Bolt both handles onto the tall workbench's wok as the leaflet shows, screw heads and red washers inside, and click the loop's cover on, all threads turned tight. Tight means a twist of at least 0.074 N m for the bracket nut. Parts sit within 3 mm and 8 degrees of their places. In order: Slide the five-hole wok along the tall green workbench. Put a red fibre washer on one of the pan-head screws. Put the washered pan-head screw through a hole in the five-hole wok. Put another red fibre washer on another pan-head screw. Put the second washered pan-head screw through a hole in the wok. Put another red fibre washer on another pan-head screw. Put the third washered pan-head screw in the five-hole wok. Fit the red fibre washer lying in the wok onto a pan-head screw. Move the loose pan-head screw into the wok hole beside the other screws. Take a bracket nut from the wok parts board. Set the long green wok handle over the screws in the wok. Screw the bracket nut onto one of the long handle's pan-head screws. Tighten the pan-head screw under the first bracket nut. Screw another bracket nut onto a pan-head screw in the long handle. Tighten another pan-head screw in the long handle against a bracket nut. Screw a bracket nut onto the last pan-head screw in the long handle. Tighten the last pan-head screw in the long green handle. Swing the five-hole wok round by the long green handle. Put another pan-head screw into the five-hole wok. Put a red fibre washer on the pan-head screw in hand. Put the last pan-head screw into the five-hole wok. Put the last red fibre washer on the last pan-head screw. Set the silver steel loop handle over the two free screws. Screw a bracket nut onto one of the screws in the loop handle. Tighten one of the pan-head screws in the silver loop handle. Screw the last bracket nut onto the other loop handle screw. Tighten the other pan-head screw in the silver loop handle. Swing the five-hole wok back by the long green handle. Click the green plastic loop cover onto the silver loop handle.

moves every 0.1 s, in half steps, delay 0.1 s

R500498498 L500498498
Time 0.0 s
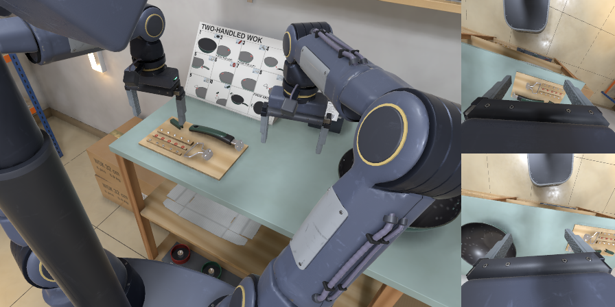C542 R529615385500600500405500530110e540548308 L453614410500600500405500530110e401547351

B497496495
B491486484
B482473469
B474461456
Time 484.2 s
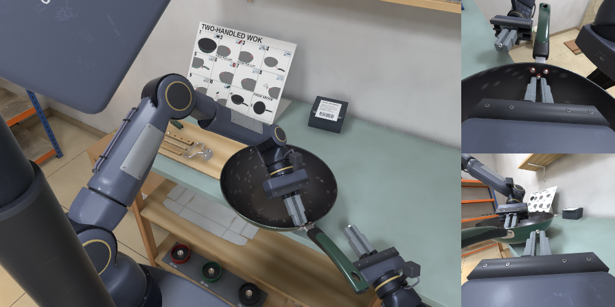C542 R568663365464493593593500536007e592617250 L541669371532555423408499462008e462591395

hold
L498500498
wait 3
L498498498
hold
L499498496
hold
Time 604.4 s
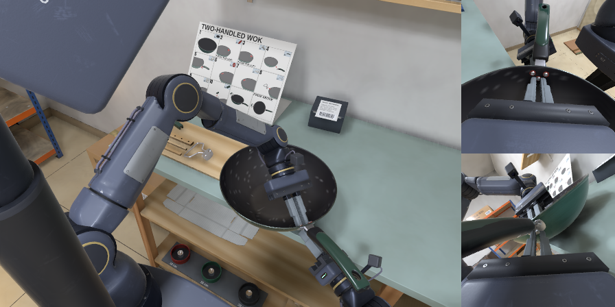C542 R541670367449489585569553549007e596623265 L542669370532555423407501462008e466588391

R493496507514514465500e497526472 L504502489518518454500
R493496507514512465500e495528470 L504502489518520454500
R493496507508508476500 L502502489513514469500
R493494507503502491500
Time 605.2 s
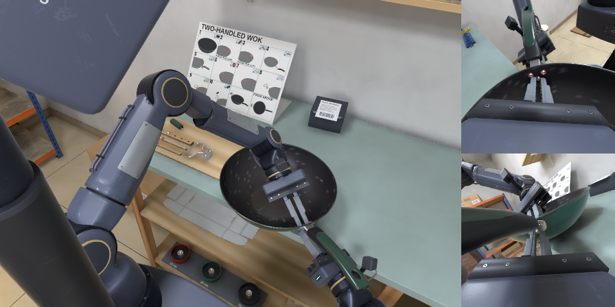C542 R542670367453491588580538547007e596626260 L542669370540554426409535477008e461588394

R491494506492492522500
R491494508496496509500
hold
hold
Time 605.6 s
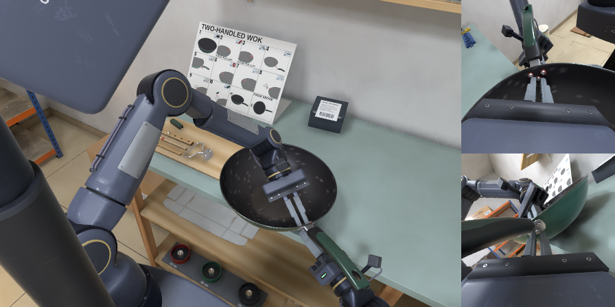C542 R541670367449489585570553548007e596624264 L542669370540554426409535477008e461588394

R494496503 L502502487500500500510
R496498499 L500502490497498507505
L495500495484486537500
L492498499472472570500
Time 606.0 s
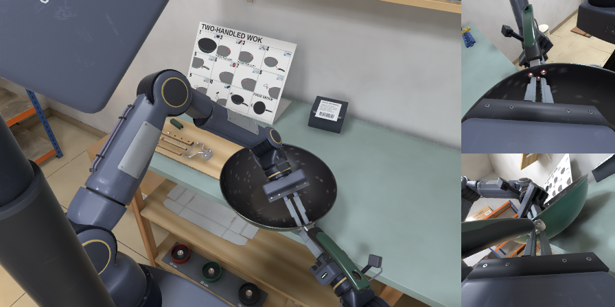C542 R541670367449489585569554548007e596623264 L542669370539554426409534476008e461588394

L490498500463464590500
L490498500465464590496
L494498499478478557500
hold
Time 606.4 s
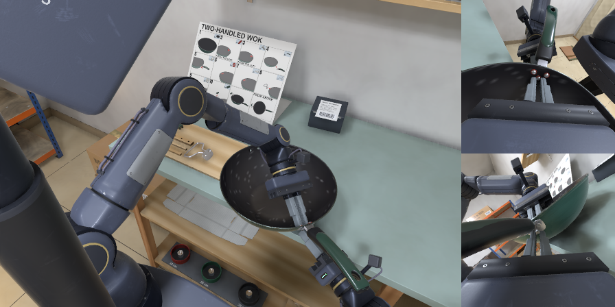C542 R541670367449489585569554548007e596624264 L541669370526554420414475455008e470589389

L496498499499498504500
hold
hold
L498500498500500498500
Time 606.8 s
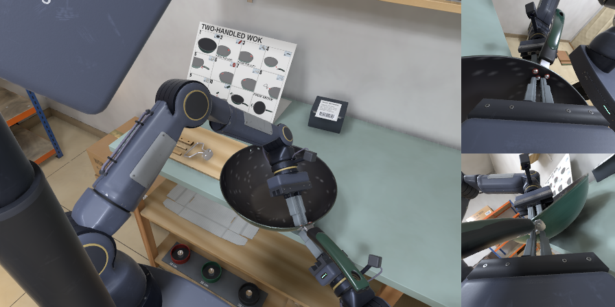C542 R541670367449489585569554548007e596624264 L541668370524554419419464453008e471589389

L499500496
R495496505 L501502492
R493494507 L502502487
R494494509
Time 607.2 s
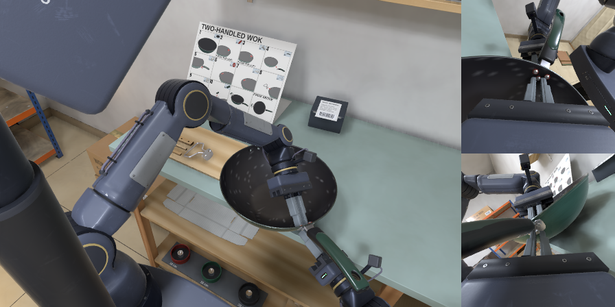C542 R541670367449489585569554548007e596624264 L541669370524554419419465452009e471589389

hold
L500502490500500500495
L500502488500500500495
L500502488500502500495
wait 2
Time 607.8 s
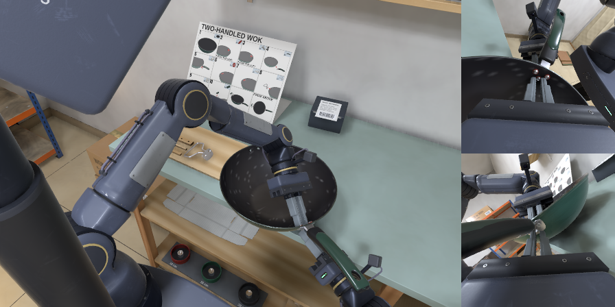C542 R541670367449489585569554548007e596623264 L541669370524554419419465452009e471589389

hold
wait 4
R493494507506506487500 L502504489507508481500
R496496509511512472500 L502504489514516463500
R496496509514514463500 L504504491518520452500
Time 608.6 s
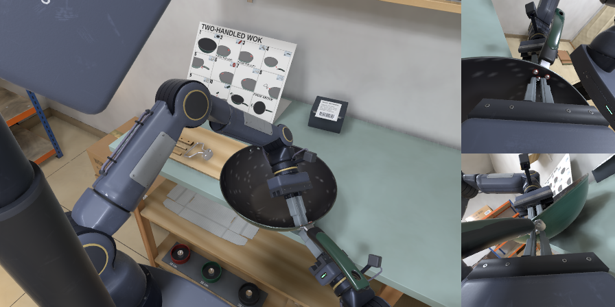C542 R541670367450490586571551548007e596624264 L541669370525554420417469453008e471589389

R496496509514512465500 L504504491519518456500
R493494507510508476500 L504504489513512469500
R493494507503502493500 L502504489
R491494506496496513500
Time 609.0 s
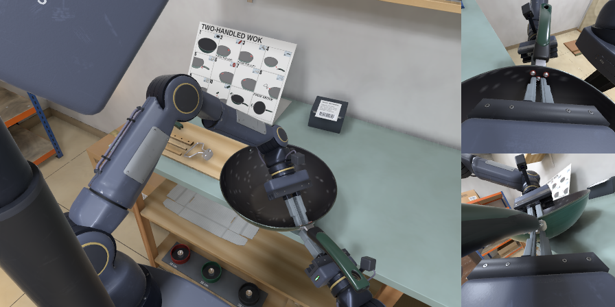C542 R542670367455493589584530545007e595627258 L542669370532555423408499461008e466588391

R491494506491490528500
R491492506488486535500
R491492506488486535500
R491494506492490522500 L502504489500502500500
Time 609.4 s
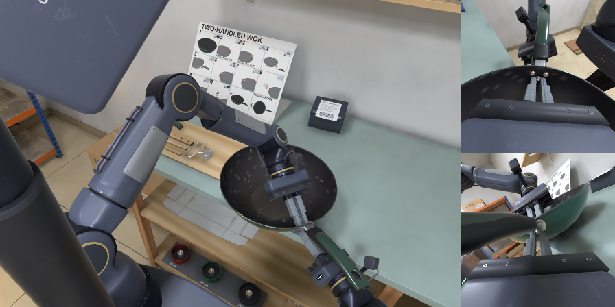C542 R542670367451491587576544547007e596625262 L542669370532555423408500461008e466588391

R493494507497496509500 L502504489502504498500
R493494507504504487500 L502504489507508482500
R494496509511510472500 L504504489514514465500
R493496507514514465500 L504504489518518454500
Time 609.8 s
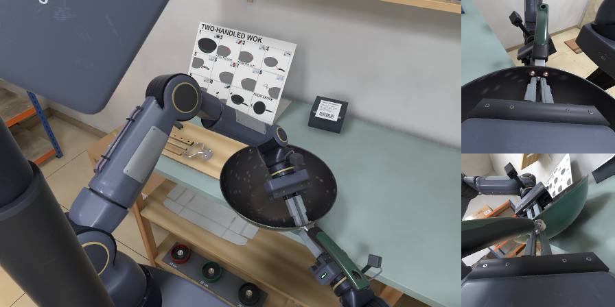C542 R542670367450490586572550548007e596624264 L542669370533555423407505464008e466588391

R493496507514514465500e495532470 L504502489518520454500e490504510
R493494507508508478500e496524480 L504502489511512472500e486508513
R493494507503502493500e499512496 L504502489506506489500
R491494506496494513500
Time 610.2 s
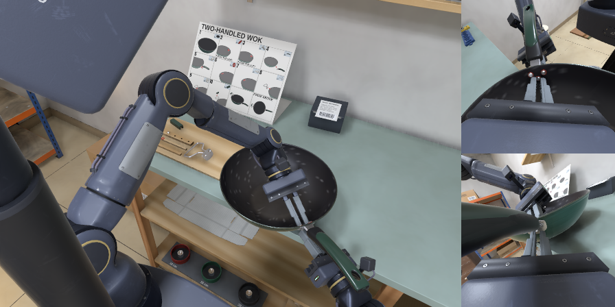C542 R542670367456493589584530544007e595628258 L542669370540554426409534476008e461588394

R491494506490488526500
R491492506488486535500 L502502489500500498500
R491492506488486535500
R491492506492490524500
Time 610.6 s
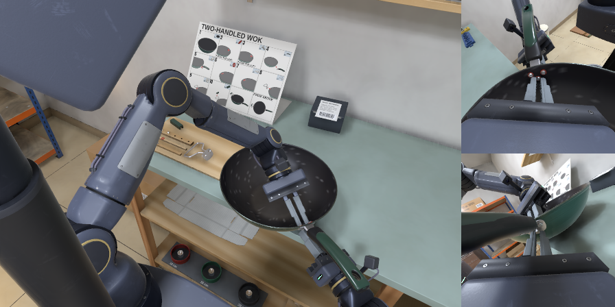C542 R542670367451491587576544547007e596625262 L542669370540554426409535477008e461588395

hold
hold
hold
R494496503 L502502487500500500510
R496496499 L500502490497498507506
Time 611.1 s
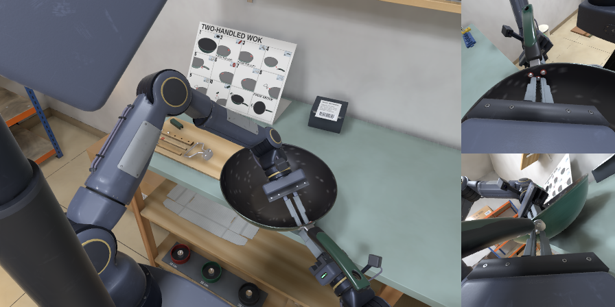C542 R542670367449489585569553548007e596624264 L543669370540554426409535477008e461588395

L497500494484486537500
L492498499470472570500
L490496502465464590491
L490498500465466588500
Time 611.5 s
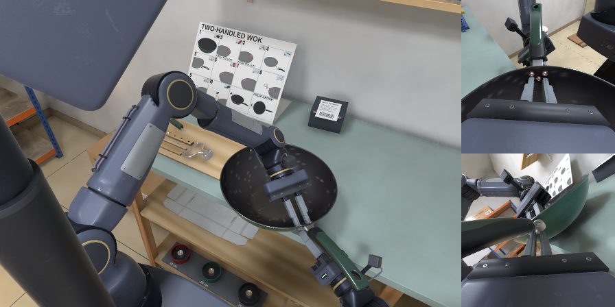C542 R541670367449489585569553549007e596624264 L542669370534555423407509465014e465588392

L493498497478478557500
hold
R496498499500500500500
hold
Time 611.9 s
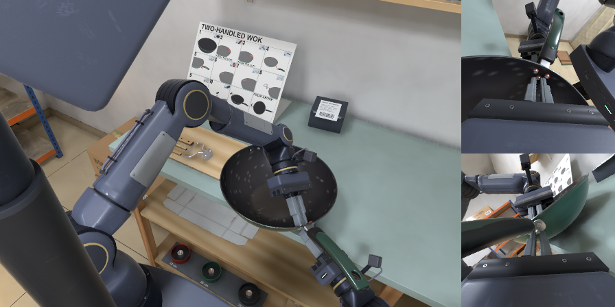C542 R541670367449489585569553549007e596624264 L541669370524554419419465453008e471589389

L498498500
R498498500501502496500
R498498500511512472500 L498500498
R500498502519520450500 L499500496
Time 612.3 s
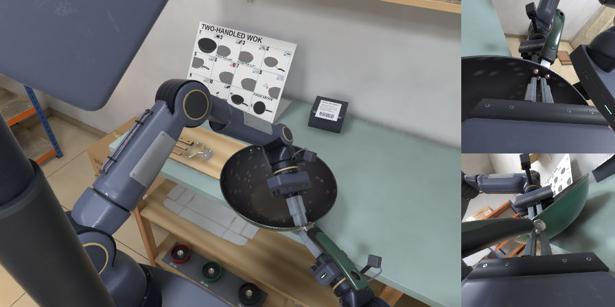C542 R541670367449489585570553548007e596624264 L541668370524554419419465453008e471589389

R499496504517516458500 L501502492
R495494507 L502502489
R493494507 L502504489
L502504489500500500497
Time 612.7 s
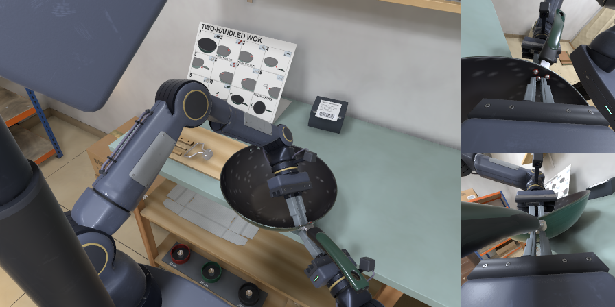C542 R542670367456493589585529544007e595628258 L541669370524554419419465453009e471590389

hold
hold
hold
L502504489503502493500
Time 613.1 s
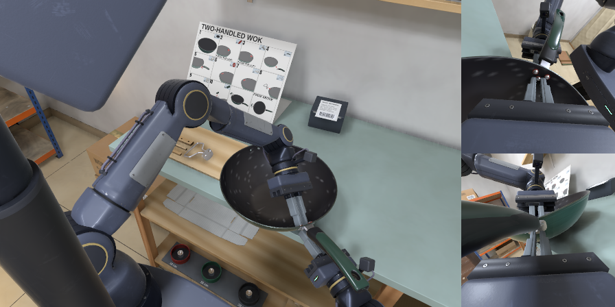C542 R542670367456493589585529544007e595628258 L541669370524554419419465453008e471590389

L504504491514514463500
L506504491528528428500
L507504493538536408500
L506502491537536410500
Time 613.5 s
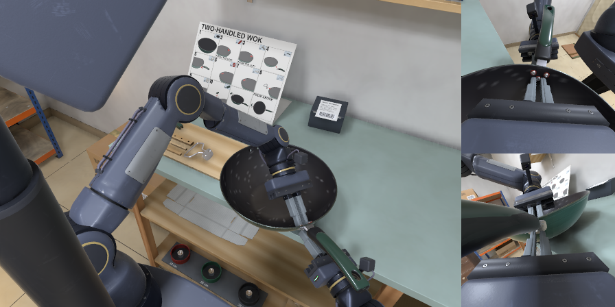C542 R542670367456493589585529544007e595628258 L542669370532555423408499462008e468588391

L506502491524524443500
hold
hold
hold
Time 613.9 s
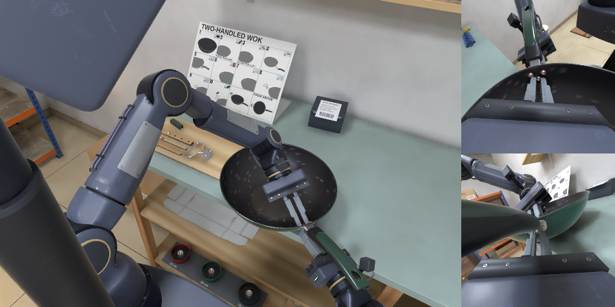C542 R542670367456493589585529544007e595628258 L542669370540554426409534477008e461588395

R494496503 L502502489500500498505
R496496499 L502502489499498504500
L497500494486486535500
R494496499500500500500 L492498501472472572500
L490498502463464590496
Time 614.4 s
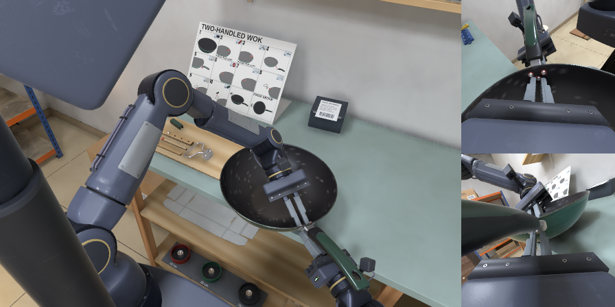C542 R542670367456493589585529545007e595628258 L542669370537554425407525472014e462588394

L490498500465466588500
R498498500 L492498499478476557500
L496498499492490524500
hold
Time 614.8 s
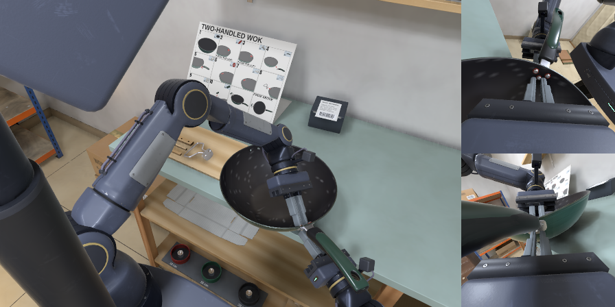C542 R542670367456493589585529544007e595628258 L541669370524554419418466453009e471590389

hold
hold
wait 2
L497500496
R496496503 L501502492
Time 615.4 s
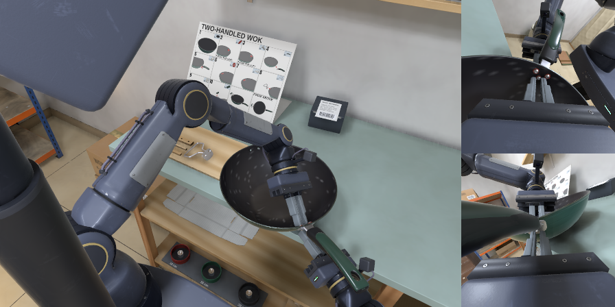C542 R542670367456493589585529544007e595628258 L541669370524554419419465453009e471589389

R495494507 L502502489
R493494507 L502502489
R493494507 L500502490500500500497
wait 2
L500502490500500498497
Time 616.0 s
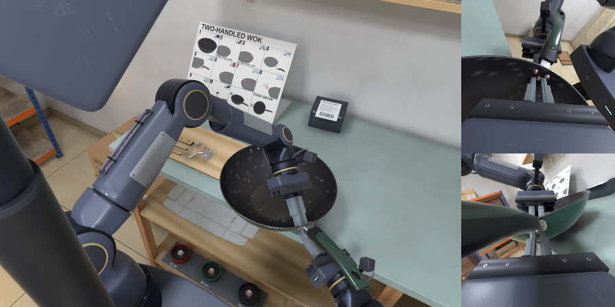C542 R542670367456493589585529544007e595628258 L541669370524554419419465452009e471589389

L500502490500500498497
hold
L500502490501504496500
L503502491514516465500
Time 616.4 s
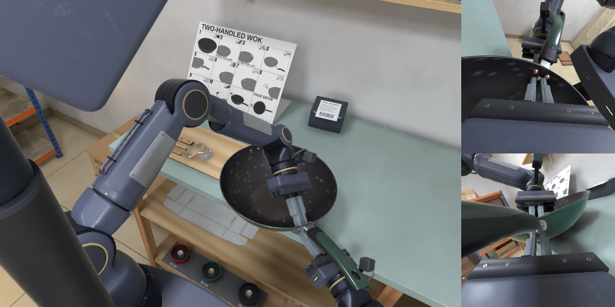C542 R542670367456493589585529544007e595628258 L541669370525554419419465452008e471589389

L504502491528530428500
L507502493536536408500
L507502493535536410500
L504502491524524443500
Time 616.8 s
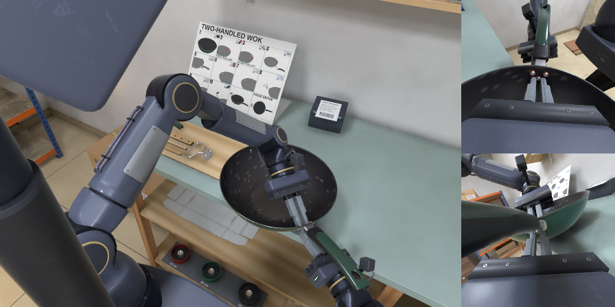C542 R542670367456493589585529544007e595628258 L542669370534555423407508465008e465588392

L503502491512510476500
hold
hold
R494496503 L502504489500502498505
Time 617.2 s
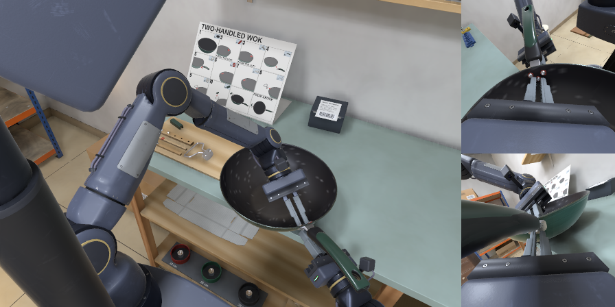C542 R542670367456493589585529544007e595628258 L542668370540554426409535477008e461588395

R496496499 L501504492497498505500
L497504492484486537500
L491500497472472572506
R496498501 L492498499464464592500
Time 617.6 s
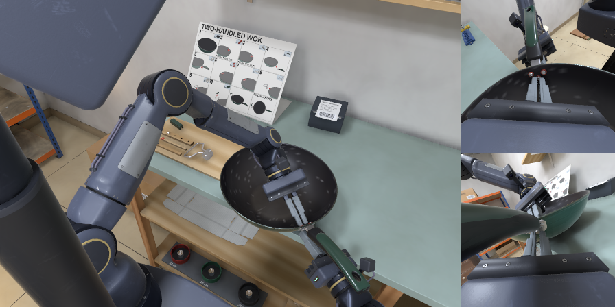C542 R542670367456493589585529544007e595628258 L542669370538554425408526472010e462588394

L492496499465464588500
L494498499478478557500
L494498499492492522500
hold
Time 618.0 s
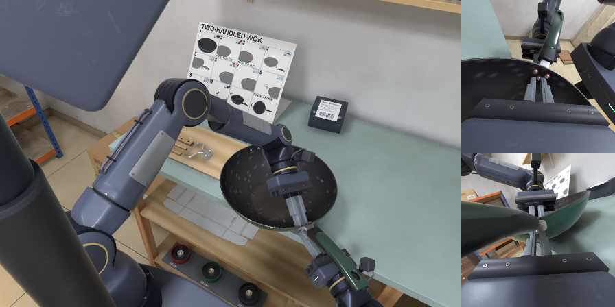C542 R542670367456493589585529544007e595628258 L541669370524554419418467453009e471589389

hold
hold
L498500498500500500500
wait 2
L498498500
hold
L498498498
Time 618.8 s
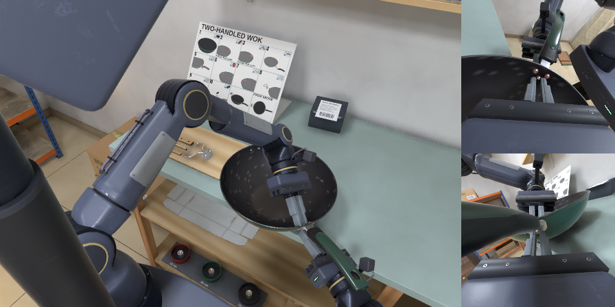C542 R542670367456493589585529544007e595628258 L541669370524553419419465453009e471589389

L499500496
R494496503 L501502492
R493494507 L502502489
L502502489
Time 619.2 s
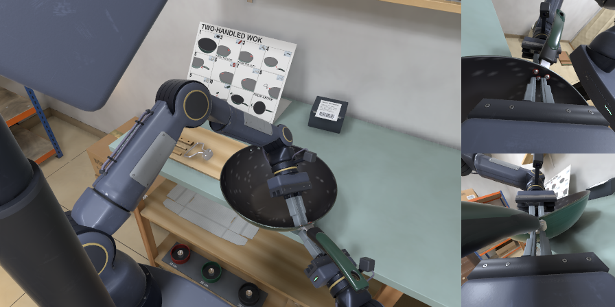C542 R542670367456493589585529544007e595628258 L541669370524553419419465453009e471590389

L502502489500500500495
L502502489500500500495
L500502490500500500495
hold
hold
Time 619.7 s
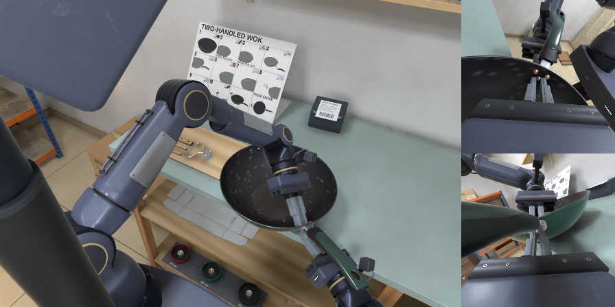C542 R542670367456493589585529544007e595628258 L541669370524554419419465453008e471589389

hold
R493494507496494513500
R491492506491488528500
R491492506486484537500
R491492506488486535500
